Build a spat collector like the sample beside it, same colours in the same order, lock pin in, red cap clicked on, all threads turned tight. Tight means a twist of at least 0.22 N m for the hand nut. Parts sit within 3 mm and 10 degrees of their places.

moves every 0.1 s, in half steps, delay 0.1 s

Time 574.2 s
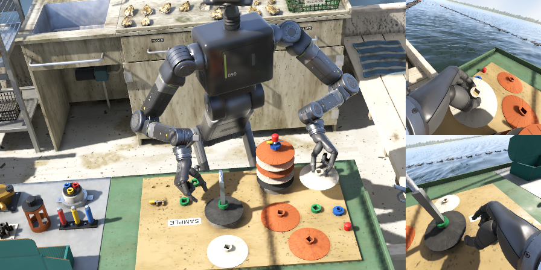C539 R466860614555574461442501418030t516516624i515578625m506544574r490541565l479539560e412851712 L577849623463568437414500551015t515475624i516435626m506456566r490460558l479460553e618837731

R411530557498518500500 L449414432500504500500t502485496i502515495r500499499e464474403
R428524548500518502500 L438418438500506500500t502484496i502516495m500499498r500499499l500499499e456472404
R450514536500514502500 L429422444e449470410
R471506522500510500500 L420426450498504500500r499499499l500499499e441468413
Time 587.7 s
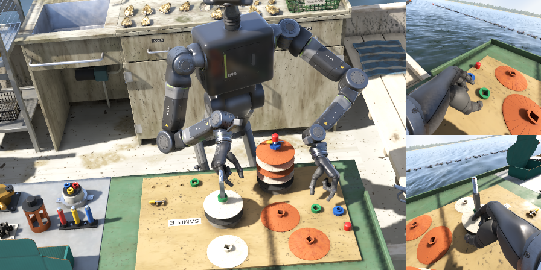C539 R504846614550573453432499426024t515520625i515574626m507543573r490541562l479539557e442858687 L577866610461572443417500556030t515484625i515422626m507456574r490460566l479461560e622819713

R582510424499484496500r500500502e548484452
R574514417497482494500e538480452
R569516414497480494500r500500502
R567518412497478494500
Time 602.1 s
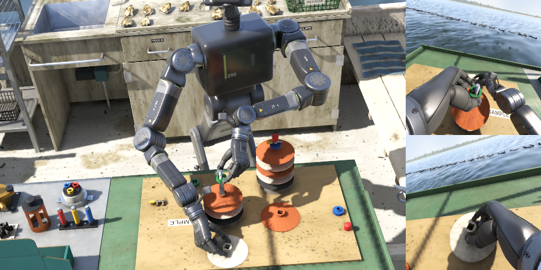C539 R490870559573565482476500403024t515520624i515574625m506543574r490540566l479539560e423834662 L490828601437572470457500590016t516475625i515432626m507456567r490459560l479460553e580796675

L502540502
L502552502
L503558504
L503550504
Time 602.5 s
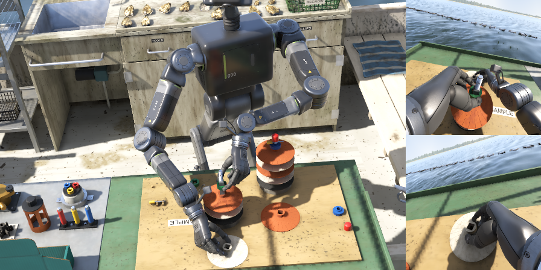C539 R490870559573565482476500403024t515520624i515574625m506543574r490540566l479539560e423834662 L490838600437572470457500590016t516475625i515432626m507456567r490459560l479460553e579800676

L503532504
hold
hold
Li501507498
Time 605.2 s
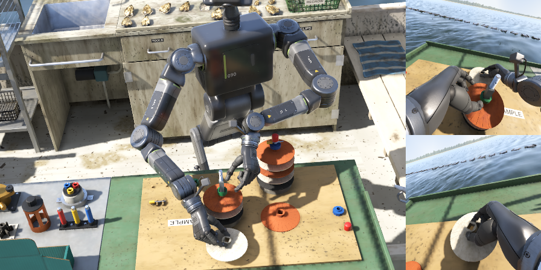C539 R490858560574565484478501402014t515527625i515567626m506543566r490540558l479540553e420830660 L501836602438571467454500589030t515485625i515422626m506457574r490460566l479461559e588800679

R498376523500488500500t502511497i502489497r499501499 L605448474498474502500e550478517
R496378531500486500500t501513497i502488497m500501498l500501499 L612466477498474502500e553486523
R497382539500486500500t501514497i502487497l500501499 L616484480496474503500e554494527
R497390551500486500500t501515496i502486496r500501499 L621500484496474503500e553506531
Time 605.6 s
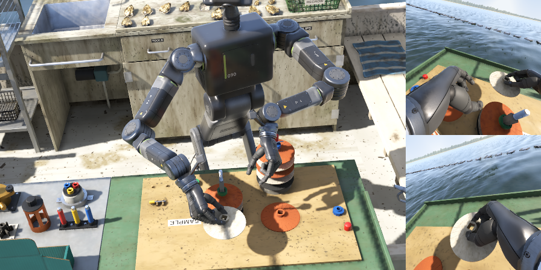C539 R489834564575565490486501401014t515527624i515566625m506545564r490541557l478541552e414821657 L521826597443570456439500579030t515485625i515422626m506457574r490460566l479461559e599795682

R497394562500484500500t501514496 L620510488498474502500e549510532
R496406578500482500500r500501499 L616518491498474502500e545512532
R497430592500482500500r500501499 L609522494496476503500e538516532
R500458602500482500500 L593522497496478503500e532516529
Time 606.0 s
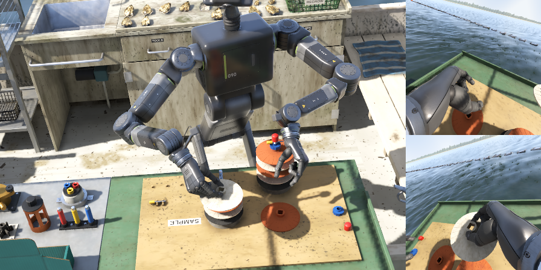C539 R488813575576565498497501400014t515527624i515566625m506545563r490542556l478542551e407813658 L546827593451568446426500567030t515485625i515422626m506457574r490460566l479461559e609796689

R503490603500482500500 L567516502498484502500
R505514591500484500500 L539510503500490502500
R504520566500488500500 L516502501500496500500
R503516540
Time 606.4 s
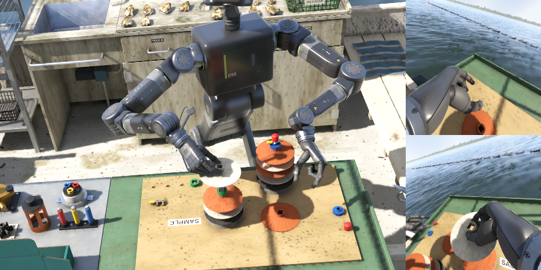C539 R488809595575566506508500400014t515527624i515566625m506545563r490543556l478542551e396808667 L560831593456567440419500558030t515485625i515422626m506457574r490460566l479461559e615799694

Rt500510498i501491498
Rt500506499i501494499
Rm500499501r500500501l500500501 L503498504
Rm500499502
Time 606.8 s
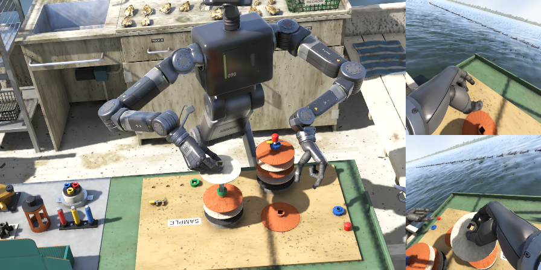C539 R488812600575566508510500401014t515527624i515567625m506545563r490543556l478542551e393807670 L561831592457567439418500558030t515485625i515422626m506457574r490460566l479461559e615799694

R501498504502498500500l501499501
R501508504502496498500
R501520504
R501526504500498498500 L500498502
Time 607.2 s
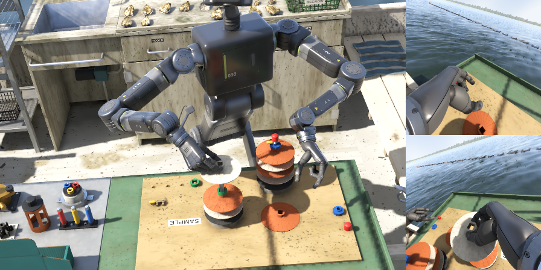C539 R488812600575565510512501401014t515527625i515567626m506544564r490543557l479541552e393807670 L561831592457567439418500558030t515485625i515422626m506457574r490460566l479461559e615799694

R501526504
R501536504
R501548504
R502548502
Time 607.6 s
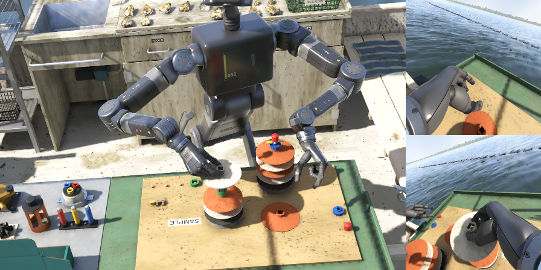C539 R488819600576564510513501401014t515527625i515567626m506544564r490543557l479541552e393809672 L561831592457567439418500558030t515485625i515422626m506457574r490460566l479461559e615799694

R502540502
R502532502
R501532504
R501540504
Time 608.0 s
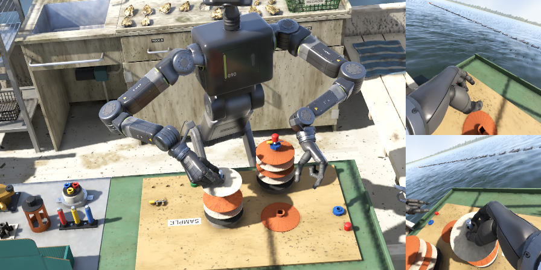C539 R488828600576564510513501401014t515527625i515567626m506544564r490543557l479541552e393812674 L561831592457567439418500558030t515485625i515422626m506457574r490460566l479461559e615799694

R501550504t501507498r500500501
R501544504
R501528504
R501514504
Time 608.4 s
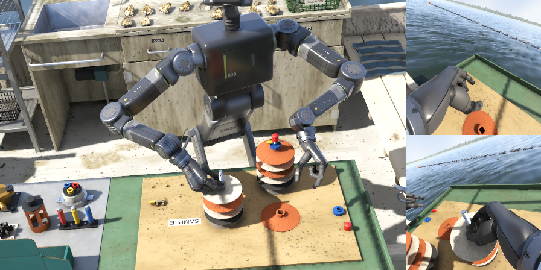C539 R488837600576564510513501401014t515527624i515567626m506544565r490542558l479541552e393815675 L561831592457567439418500558030t515485625i515422626m506457574r490460566l479461559e615799694

Rt501508498i501491497r500500499
Rt501506499i501492498
Rt501508499i501491498m500501499
Rt501509498i501489497l500501499
Rt500505499i500495499 L500500502500502500500t500498500i500502500
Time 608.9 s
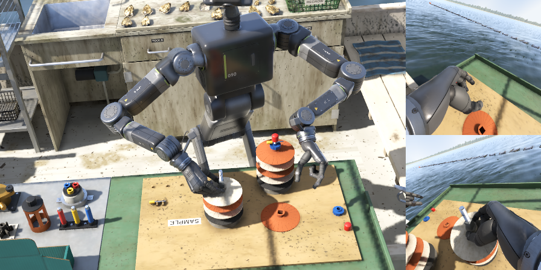C539 R488839600576564510513501401014t515527624i516567625m506545564r490542557l479541552e393815676 L561831592457567439418500558030t515485625i515422626m506457574r490460566l479461559e615799694

Rt500500499i500500499m500499501l500500501 L501504504500508500500t500493499i500506499m500500499r500500499l500500499
Rt500499500i500501500l500499501 L499512504500518500500t500497500i500502500m500500501r500499500l501500500
Rt500498500i500502500 L495522507498526500500t500496499i500504499m501500500
R494492501t500498500i500502500 L493530507498532502500t500492499i500508499m500500498r500500498l500499499
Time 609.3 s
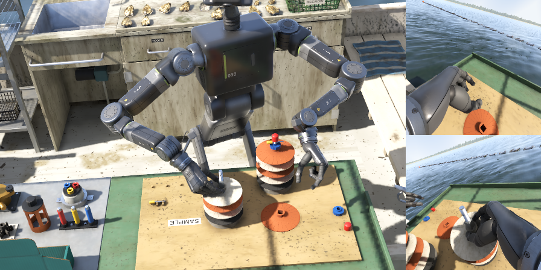C539 R488839600576564510513501401015t515526624i516569625m506544565r490542557l478541552e393815676 L560833593452567443423500564024t516480625i515426625m506457574r490460565l479461559e616799695

R479484498t500497500i500503500 L491536508500536502500t499500500i499500500m500499500r500500501l500500501e515500514
R458478504500502500500t500491500i500508500m500500503r500499502l501499502 L491538506500538500500m500500501r500500501
R440476517500506502500m500500506r500497504l501498503 L489540508498538500500l500500501
R439484532500510502500t500493500m500500506r500498506l501499505 L490540510498534500500t500502500i500499500
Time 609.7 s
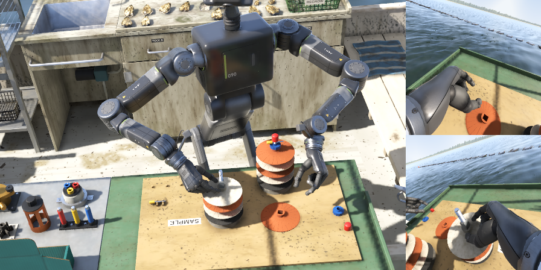C539 R482836600576565510512501401023t515521624i516575625m506544566r490542558l479540553e391812677 L557841594439567456441500581023t515479624i515427625m506456574r490460566l479461560e619800698

R450496540499512504500m500500506 L491530508500526502500
R463506543499512504500r500500504l500500503 L493524505500520500500
R470510544499510504500m500500503e487354508 L494522503500518500500e495494495
R472512546500508502500r500500502l500500502e496388511 L493524505500518500500e494480489
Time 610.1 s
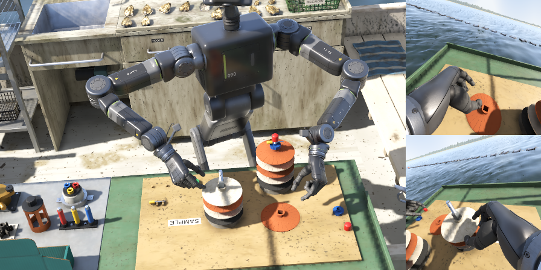C539 R472836607574567503504501400030t515516624i516578625m506544573r490540564l479539558e382789684 L555847595432566468457500590024t515480624i515426625m507457575r490459566l479461560e619799698

R470514546502510502500r500500502 L492524503500518502500e491472485
R472520546502510502500 L491524504500516500500e486470480
R474522546501510504500 L489524506500516500500e482466477
R472526546501510504500 L489524506500518500500e471456467
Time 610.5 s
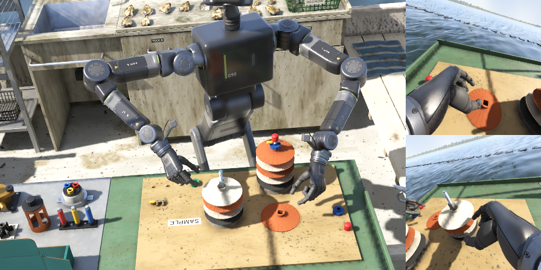C539 R466840615573568499497501400030t515516624i516578625m506544574r490540566l479539559e380774688 L553853596429566476468500595024t515480624i515426625m507457575r490459566l479461560e617795695

R471532552501510504500 L489528504498520502500e453438456
R470540558501512504500e490502543 L494530499498518500500e436438449
R467548565501514504500 L492530501500520500500e432454454
R467558575501518506500 L494528501500518500500e447484469
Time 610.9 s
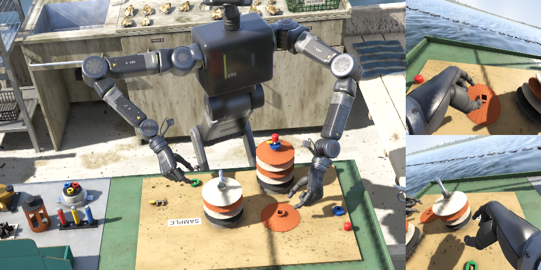C539 R460847625571570493489501401030t515516624i516578625m506544574r490540566l479539560e378774696 L551859596426565485481500598024t515480624i515426625m507457575r490459566l479461560e609785687

R471566585501520508500 L492522503500516500500e464502480
R478570588501522508500 L497512505
R486566580501520506500e499512494
R497548560499516506500
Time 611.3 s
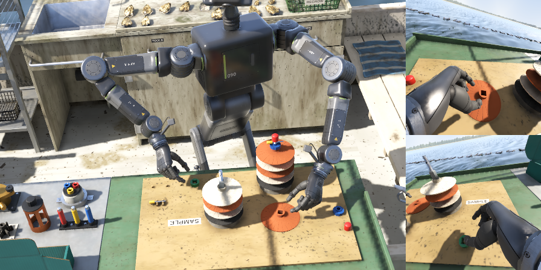C539 R454860640567573483475501403030t515516624i516578625m506544574r490540566l479539560e376777703 L549863597425565492489500599024t515480624i515426625m507457575r490459566l479461560e601783682

R503532540501512506500
R504514520
hold
R502498502500500500500
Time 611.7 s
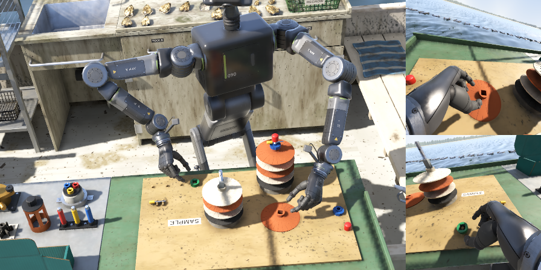C539 R453866647563574479468500405030t515516624i516578625m506544574r490540566l479539560e377779699 L549863597425565492489500599024t515480624i515426625m507457575r490459566l479461560e601783682

R502498502
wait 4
R502500500 L502500500
hold
L500500500
hold
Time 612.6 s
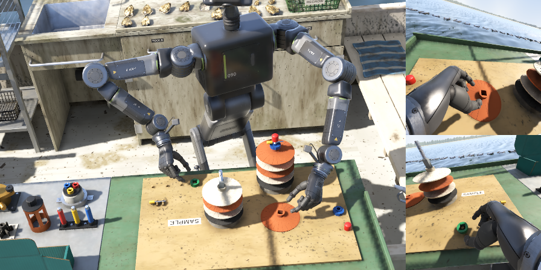C539 R454866647563574479468500405030t515516624i516578625m506544574r490540566l479539560e377779698 L549863597425565492489500599024t515480624i515426625m507457575r490459566l479461560e601784682

hold
R504500499
R515506495
R526514489
R534522484
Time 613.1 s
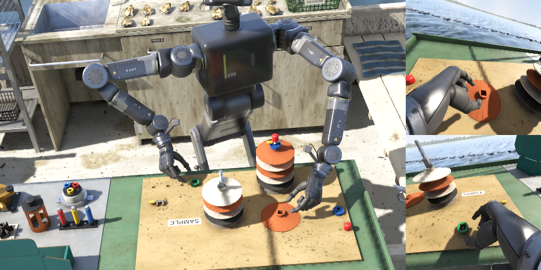C539 R455867646563574479468500405030t515516624i516578625m506544574r490540566l479539560e377780697 L549863597425565492489500599024t515480624i515426625m507457575r490459566l479461560e601784682

R534526484
R526524489498500500500
R517520495
R510510500
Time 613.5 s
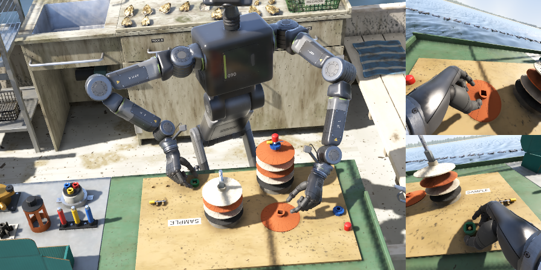C539 R461872643563574478468500405030t515516624i516578625m506544574r490540566l479539560e380787686 L549863597425565492489500599024t515480624i515426625m507457575r490459566l479461560e601784682

hold
Ri499500500
Rt498499500
hold
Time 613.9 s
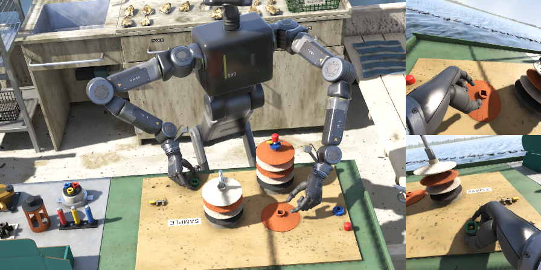C539 R462873643563574478468500405030t516516624i515578625m506544574r490540566l479539560e381788684 L549863597425565492489500599024t515480624i515426625m507457575r490459566l479461560e601784682

Rt499504500i500495500
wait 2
Rt499504500i500495500
Ri500495500
Rt499504500i500495500
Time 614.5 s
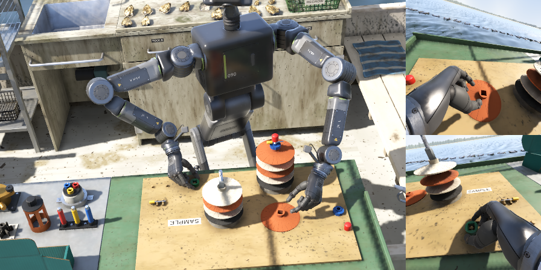C539 R462873643563574478468499405024t516520624i516573626m506544574r490540566l479539560e381788684 L549863597425565492489500599024t515480624i515426625m507457575r490459566l479461560e601784682

Rt498504500i499494500
Ri499494500
Rt498504500i499494500
Rt499504500i500492499
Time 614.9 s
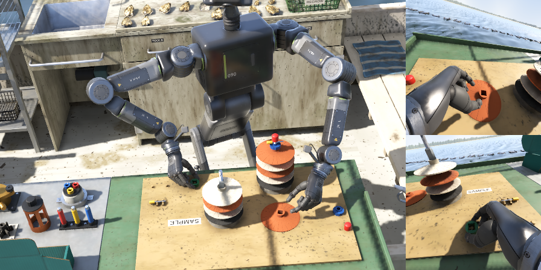C539 R462873643563574478468499405019t516523624i515569626m506544574r490540566l479539560e381788684 L549863597425565492489500599024t515480624i515426625m507457575r490459566l479461560e601784682

Rt499500500i500496499
Rt500505499i501492498m500500499r500500499
Rt500509498i502489497m500500497r500500497l500500498
Rt500512497i502487496l501500497
R501496504m500500497r500500497
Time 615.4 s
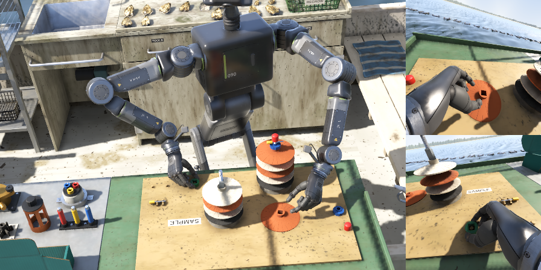C539 R462873643563574478468499405017t516523625i515567626m506544573r490540565l479539559e381788684 L549863597425565492489500599024t515480624i515426625m507457575r490459566l479461560e601784682

R500484502m500500497r500500497l501501497
R500470488t499510498i501490498m500500497r500500497
R495460464t500507499i500494499m500500497r500500497l500500498
R491454439t500506499i500495499m500500497r500501497l500500498
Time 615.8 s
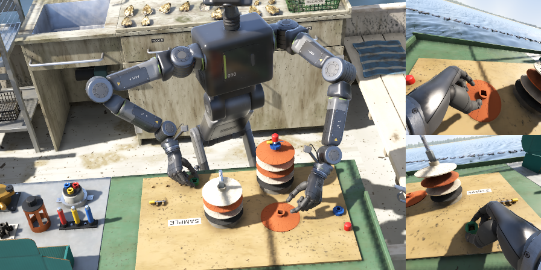C539 R461871642563574478468500405017t516523624i516566625m507544569r491540561l479540555e380787686 L549863597425565492489500599024t515480624i515426625m507457575r490459566l479461560e601784682

R489446419m500500497l500501498
R495434416500502500500m500500499l500501499
R502422420r499501500
R510412431
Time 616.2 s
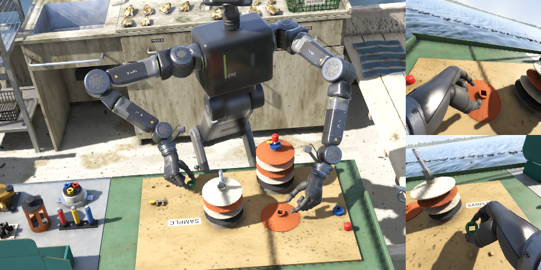C539 R460861628563574478467500405017t515523624i515567626m507544566r491541559l479541553e379784690 L549863597425565492489500599024t515480624i515426625m507457575r490459566l479461560e601784682

R518404442
R524400453
R532396462
R537398469500502500500
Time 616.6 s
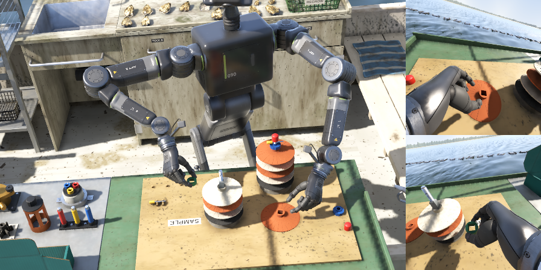C539 R463842615563574478467500406017t515523624i515567626m507544566r490541559l479541553e379782690 L549863597425565492489500599024t515480624i515426625m507457575r490459566l479461560e601784682

R544400474
R554404474t501506499
R564412474
R570434473500502500500t501507499i501493499
